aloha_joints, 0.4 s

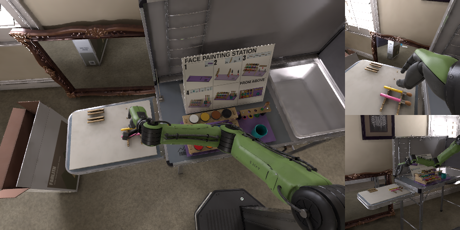R joints 16 42 91 -78 92, 559 -530 939, 47 -8 -88, 8 -99 13, 12, tips 15 28 124, 15 66 125, 7 44 75, -10 41 66. Torso joints 717. Base. Camera 374 -209 1691, 0 -41 -91, -100 6 -2
[0.285, 0.740, 1.594, -1.366, 1.606, 0.12, 0.015, 0.028, 0.124, 0.015, 0.066, 0.125, 0.007, 0.044, 0.075, -0.010, 0.041, 0.066, 0.717, 0.000, 0.000, 0.000]

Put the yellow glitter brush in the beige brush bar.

[0.326, 0.688, 1.326, -1.167, 1.556, 0.13, 0.015, 0.028, 0.124, 0.015, 0.067, 0.125, 0.007, 0.043, 0.074, -0.010, 0.041, 0.065, 0.717, 0.000, 0.000, 0.000]
